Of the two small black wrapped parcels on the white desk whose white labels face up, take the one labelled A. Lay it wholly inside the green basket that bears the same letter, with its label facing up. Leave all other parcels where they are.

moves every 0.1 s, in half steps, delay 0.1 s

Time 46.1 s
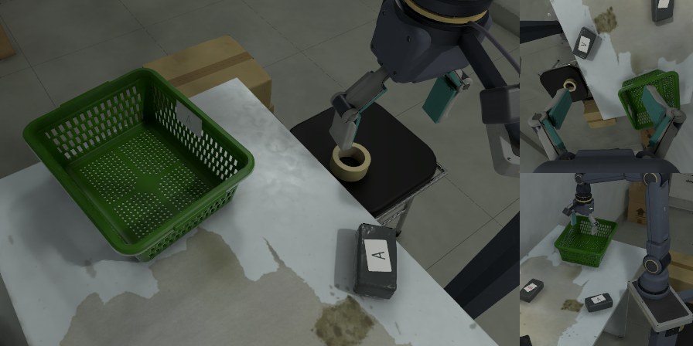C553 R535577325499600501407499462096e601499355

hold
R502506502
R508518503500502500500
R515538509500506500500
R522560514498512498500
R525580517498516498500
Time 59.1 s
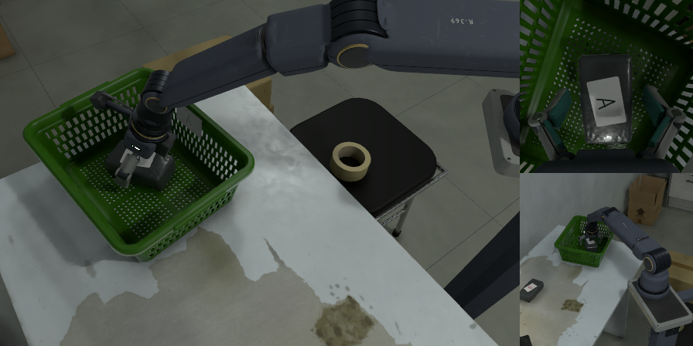C553 R448665380465593513534500594096e531575361

R504426501
R508412499
R515408497
R525410497
R535418496
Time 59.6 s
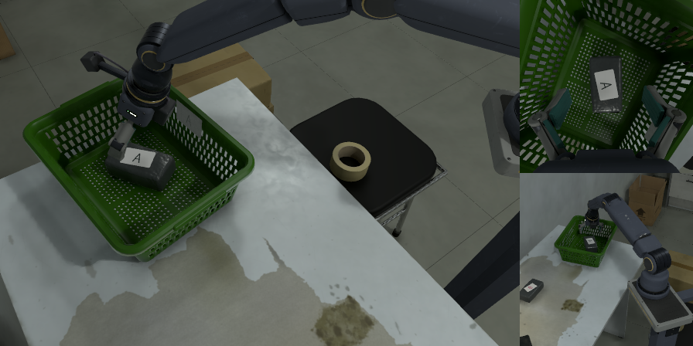C553 R452641380464592513534500594096e536552358

R542432495e534424480
R540452495
R529472495
R516488499
R506496499
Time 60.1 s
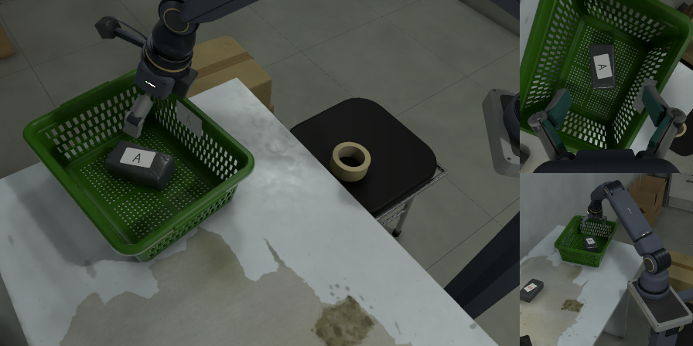C553 R461629379464593513534500594096e543537355

hold
hold
hold
hold
hold
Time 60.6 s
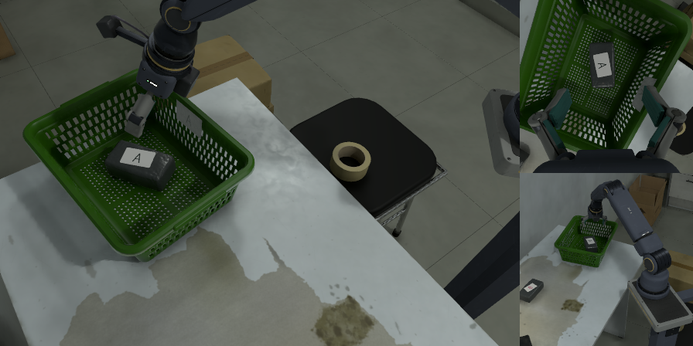C553 R461629379465593513534500594096e543537355

hold
hold
hold
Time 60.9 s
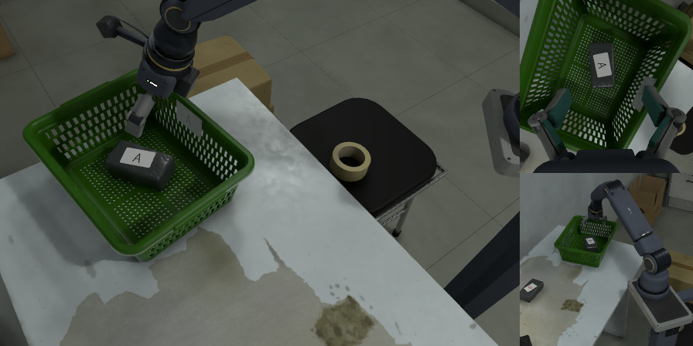C553 R461629379465593513534500594096e543537355

hold
hold
hold
hold
hold
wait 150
done
